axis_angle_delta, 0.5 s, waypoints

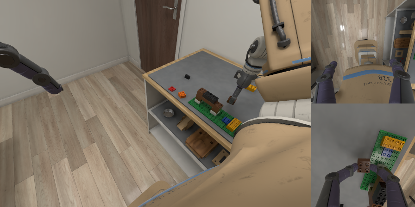R 194 -588 85, 0 0 -100, -24 97 0, 24, tips 0 -19 145, 0 22 146. L 279 51 399, 0 0 -100, 0 -100 0, 126, tips 0 75 146, 0 -74 147. Base. Head -38 48. Camera 87 -51 510, 53 -41 -74, -62 -79 0

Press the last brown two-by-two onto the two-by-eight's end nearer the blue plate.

right position: 0.3 1.8 1.9; rotation: 0.03 0.01 -1.00 4.6; gripper: 0.9; thumb: 0.0 3.2 -1.8; index: 0.0 -4.7 -2.9
base: 0.0 0.0 0.0
